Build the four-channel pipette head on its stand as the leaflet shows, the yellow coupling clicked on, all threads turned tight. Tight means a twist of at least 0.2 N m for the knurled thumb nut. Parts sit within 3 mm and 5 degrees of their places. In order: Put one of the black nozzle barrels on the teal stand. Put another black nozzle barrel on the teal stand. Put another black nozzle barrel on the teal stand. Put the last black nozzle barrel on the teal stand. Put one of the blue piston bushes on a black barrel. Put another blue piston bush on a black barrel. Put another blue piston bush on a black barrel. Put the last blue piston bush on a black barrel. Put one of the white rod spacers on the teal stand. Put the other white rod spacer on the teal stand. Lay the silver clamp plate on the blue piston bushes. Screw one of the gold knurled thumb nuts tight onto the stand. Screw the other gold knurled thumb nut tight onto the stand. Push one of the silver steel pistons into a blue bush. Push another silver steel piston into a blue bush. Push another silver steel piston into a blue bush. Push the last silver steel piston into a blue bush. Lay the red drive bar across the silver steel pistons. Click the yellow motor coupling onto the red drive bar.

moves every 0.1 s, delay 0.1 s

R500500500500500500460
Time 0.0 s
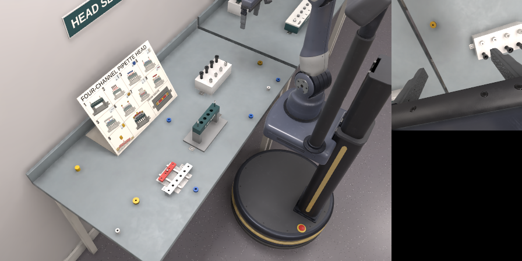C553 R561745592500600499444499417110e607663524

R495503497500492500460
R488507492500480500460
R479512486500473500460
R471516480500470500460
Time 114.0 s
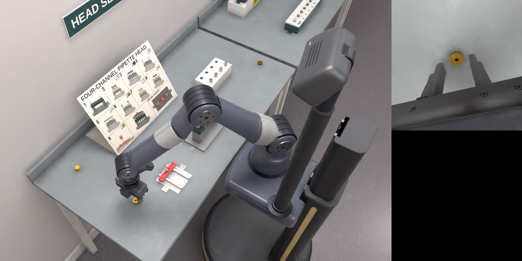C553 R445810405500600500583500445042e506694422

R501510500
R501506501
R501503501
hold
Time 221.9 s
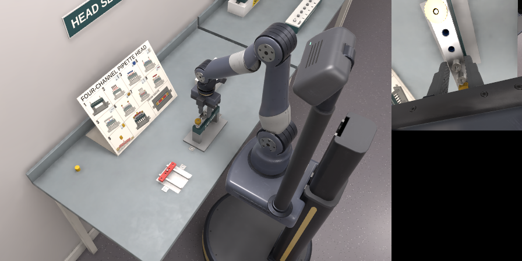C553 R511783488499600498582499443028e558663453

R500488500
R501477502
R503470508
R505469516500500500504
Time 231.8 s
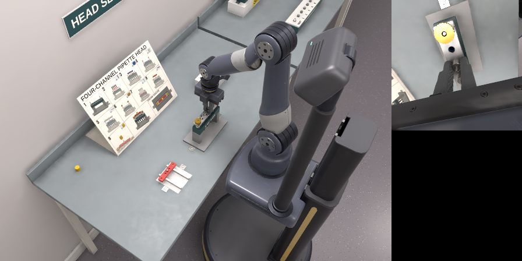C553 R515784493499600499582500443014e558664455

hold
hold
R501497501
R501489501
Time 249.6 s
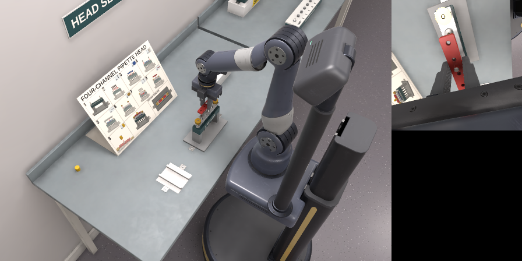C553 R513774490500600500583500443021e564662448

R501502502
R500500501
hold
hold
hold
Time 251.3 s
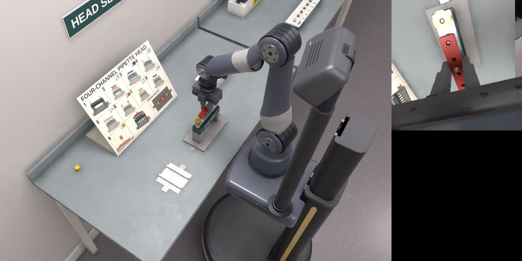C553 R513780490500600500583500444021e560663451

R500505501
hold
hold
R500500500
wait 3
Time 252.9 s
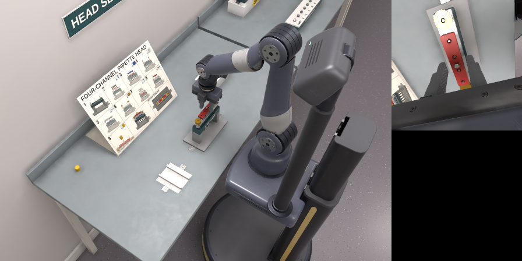C553 R513777490500600500583500445034e561662450

R463484486504481498500
R455494483505480498500
R450502482505480499500
R450506481504480499500
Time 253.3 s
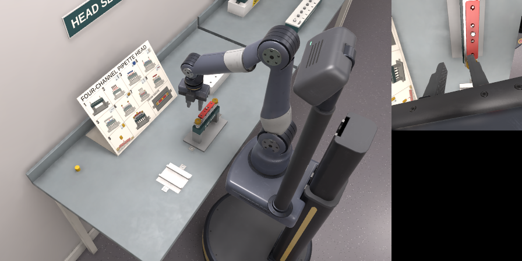C553 R498770485503600507595500468037e557663448

R450508481504480500500
R450510482505480500500
R451511482505480501500
R451511482504480501500
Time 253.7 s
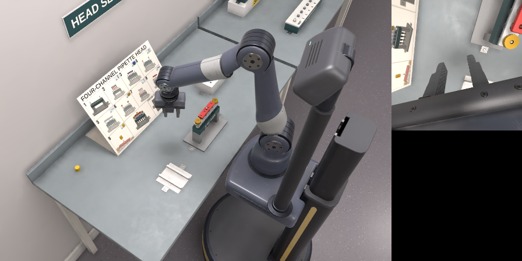C553 R476774477501599515600499498037e542667449

R451511482504481501500
R451513482505481502500
R451513482505480503500
R452513482504480503500
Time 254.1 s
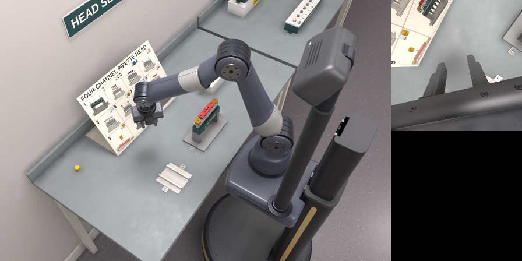C553 R453779468495598521596499528037e526674446

R451514482504480503500
R451515482504480503500
R452515482504480503500
R451515482504480504500
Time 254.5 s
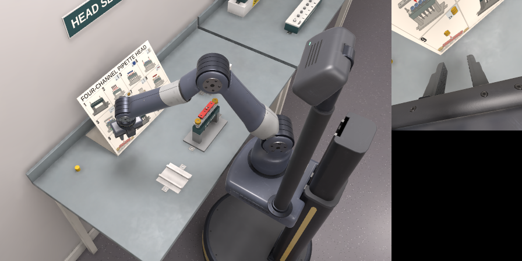C553 R432786460485596524583499555037e513684443

R451515482503480504500
R451516481503480504500
R452517481503480505500
R453518481502480505500
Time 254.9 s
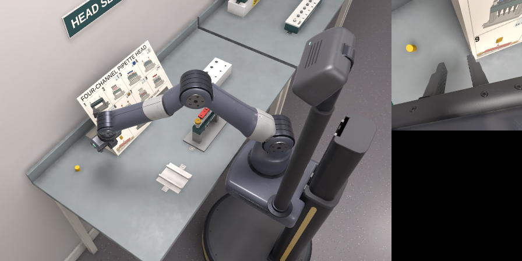C553 R410793452473594523563499578037e500698439

R456518483502480505500
R462517486502481506500
R472515489501487504500
R482512493500495502500
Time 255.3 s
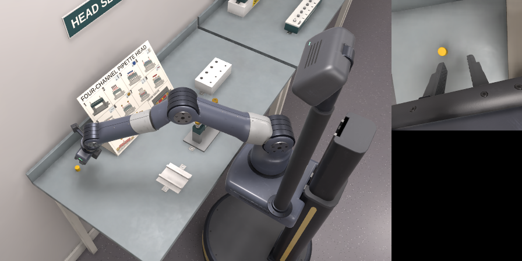C553 R390802444461591517537499593037e491713437

R491507497
hold
hold
hold
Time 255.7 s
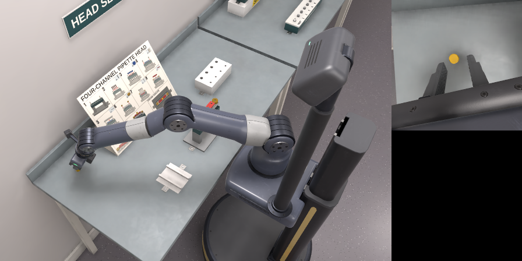C553 R385806442459590515533499594037e488721436

hold
hold
R502498501
hold
R502498501
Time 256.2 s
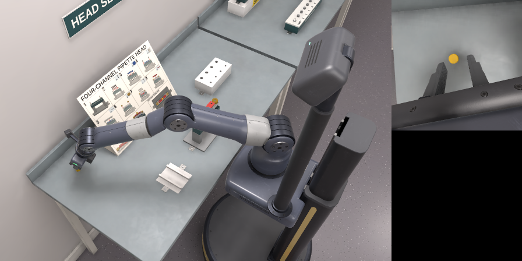C553 R385806442459590515533500594037e488720436

hold
hold
R499505497
R498511494
R497514496
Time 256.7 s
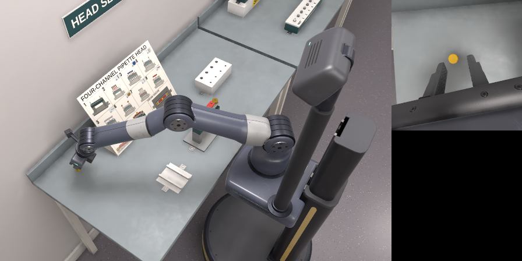C553 R385806442459590515533500594037e488721436

R495512501
R495511503
R496510502
R498508501
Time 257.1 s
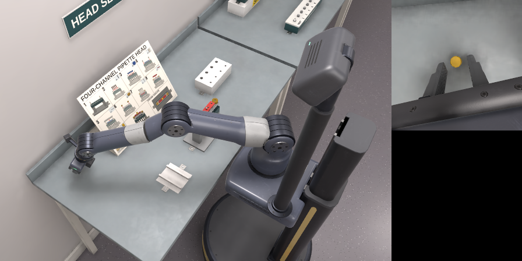C553 R383812441459590515533500594037e486728436

R498505501
hold
hold
hold
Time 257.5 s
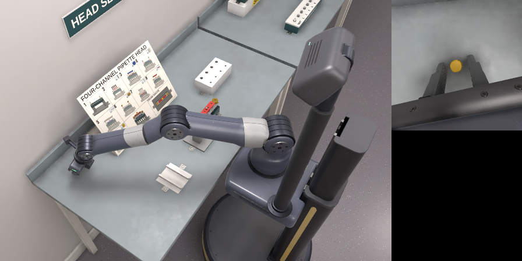C553 R381815441459590515533500594037e485731436

R501499500500500500463
hold
hold
hold
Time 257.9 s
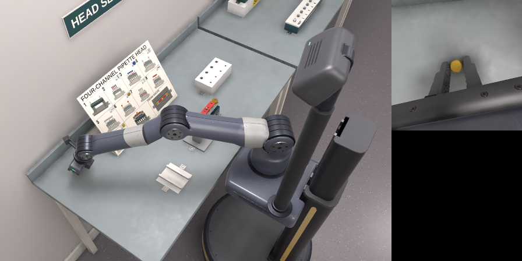C553 R381815441459590515533500594020e485731436

hold
hold
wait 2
R509491503
R518483506500501500500
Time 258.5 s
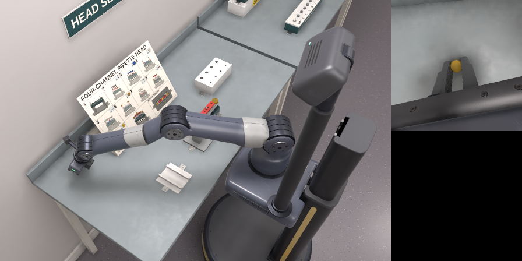C553 R382815441459590515533499594018e485731436

R529477512500509501500
R540478516500518500500
R547478518500521500500
R550479519500522500500
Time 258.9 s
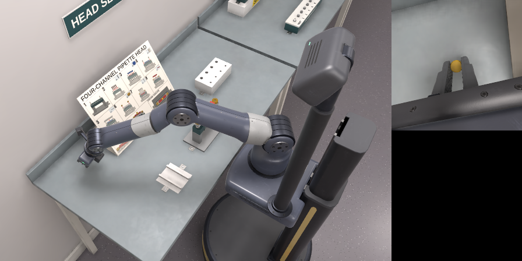C553 R395806447461590522549500587018e491714437

R551479520500522500500
R552479520500522499500
R553479520500523499500
R553480520500523500500
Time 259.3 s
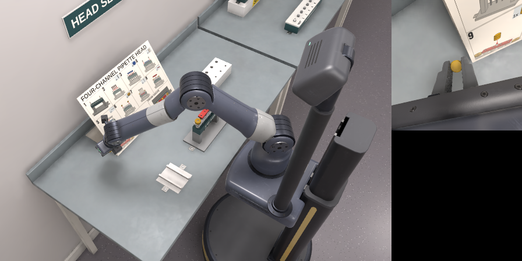C553 R417797455470590532574500567018e502696438

R553481520500523500500
R553481520500523499500
R552481520500522499500
R553482520500522499500
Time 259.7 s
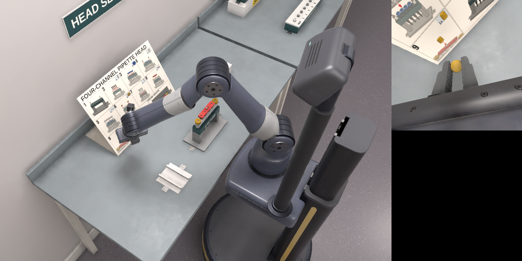C553 R440789463483590540592501539018e514683439

R554482520500523499500
R553482519500523500500
R553482518500522500500
R553483519500522499500
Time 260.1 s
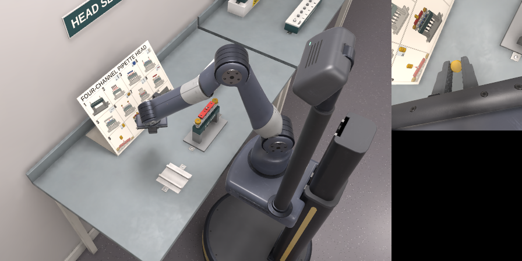C553 R463782471497590544600501506018e527674442

R554484519500523499500
R554484519500523499500
R554484518500523500500
R553486517500522500500
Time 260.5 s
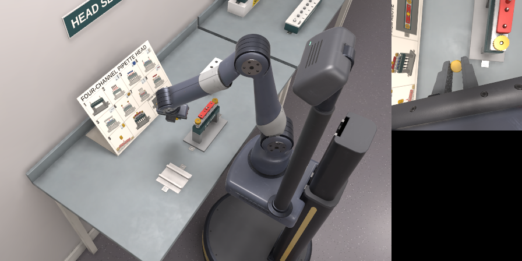C553 R486775479511590542596500473018e541667444

R549488516500522499500
R543491515500521499500
R532496511500513499500
R521500507
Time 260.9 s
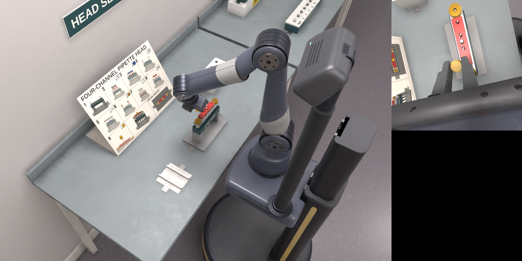C553 R506770485524590536584500445018e554663445

R511501504
hold
R500500501
hold
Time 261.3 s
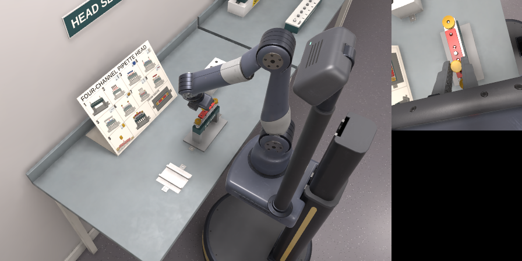C553 R510771486525590536583500444018e557663445

hold
hold
R500500500
hold
R500500500
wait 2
R506500508
R511500514
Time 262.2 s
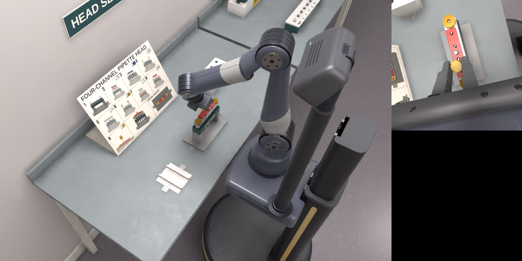C553 R510771486525590536583500444018e556663445

R510500512
R506501507
R503505503
R501509501
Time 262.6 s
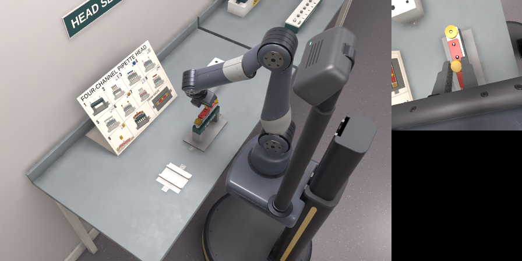C553 R513771491525590536583500444018e558662446

R500509500
R500508500
R501507500
R501508500
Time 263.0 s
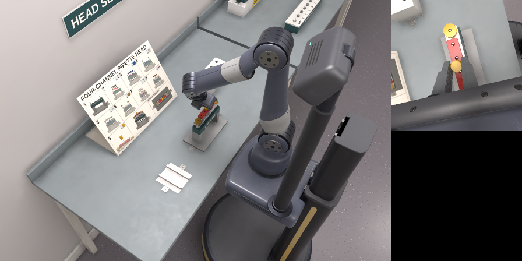C553 R513775491525590536583500444018e555663447

R501511500
R501512500
R500515500
R500515501
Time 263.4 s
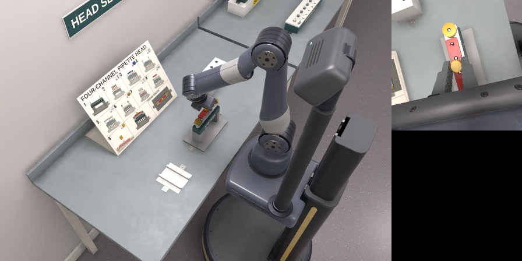C553 R513777491525589537583500444018e554663448

R500514500
hold
R501513500498500501500
hold
R501511500
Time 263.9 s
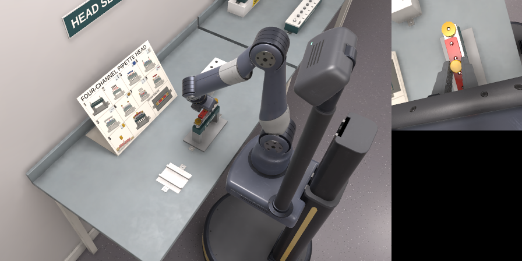C553 R513778491525589538583500444018e552664448

R501505500
R501498500498500501513
R501497500
hold
hold
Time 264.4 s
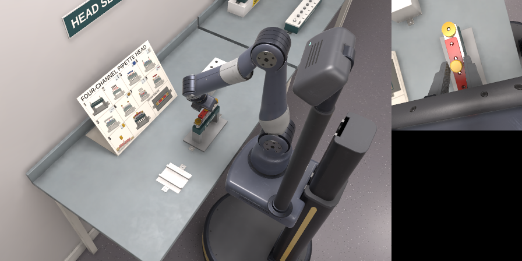C553 R513777491525590537583500444030e554664448

R500497501
R500491501
R501483500500500500509
R501473500
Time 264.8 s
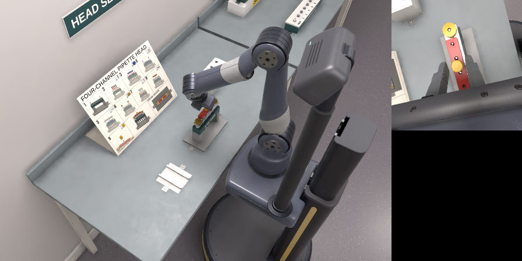C553 R513775491525590536583500444031e555663447

R501466500
R501466500
R501470500
R501476500
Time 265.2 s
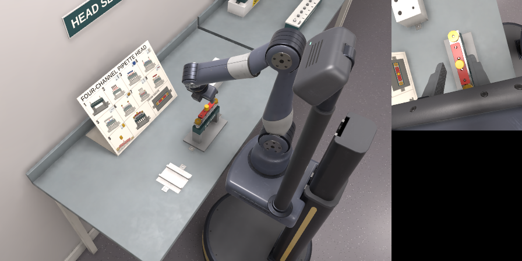C553 R513762491524590536583500444040e564661444

R500483500
R500491501
hold
hold
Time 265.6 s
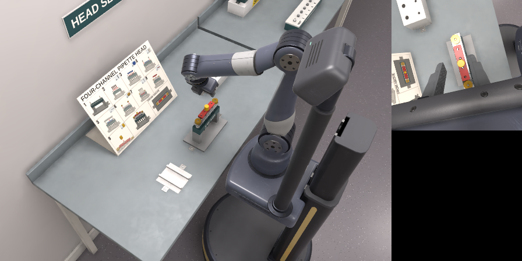C553 R513754491524590536583500444040e568661442

hold
hold
hold
hold
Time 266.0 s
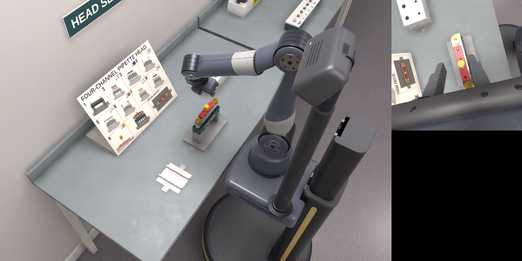C553 R513754491525590536583500444040e568661442

hold
hold
hold
hold
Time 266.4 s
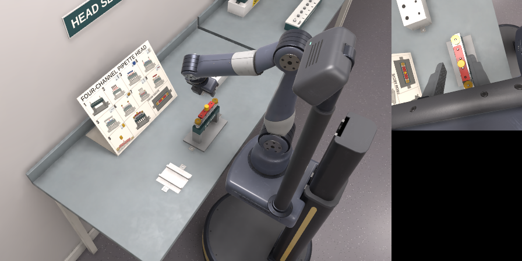C553 R513754491525590536583500444040e568661442

done
